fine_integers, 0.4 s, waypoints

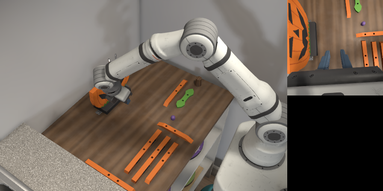R 614 43 162, -5 -45 -89, -99 11 0, 28. Base. Camera 106 820 1168, 32 -60 -73, -88 -48 0
61398,4277,16217,18366,-20592,4358,2778,0,0,0

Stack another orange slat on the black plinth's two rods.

48804,9847,9970,20398,-22801,1073,2777,3,0,0
